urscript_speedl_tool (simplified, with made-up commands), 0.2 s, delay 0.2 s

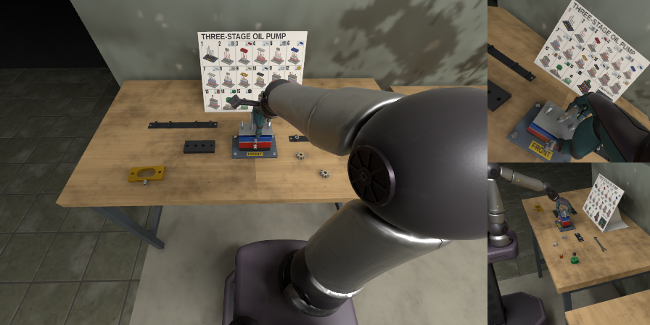R 46 489 490, -8 100 -2, -5 1 100, 48, tips 15 15 125, 21 78 126, 4 78 126, -12 79 121, -27 74 109. Camera 594, 0 82 57, 100 0 0

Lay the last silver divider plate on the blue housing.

speedl(in_tool([-0.003, 0.001, 0.023, 0.00, 0.00, 0.00]), a=5)
rq_move(166)
set_thumb([0.000, 0.000, 0.000])
set_index([0.000, 0.000, 0.000])
set_middle([0.000, 0.000, 0.000])
set_ring([0.000, 0.000, 0.000])
set_little([0.000, 0.000, 0.000])
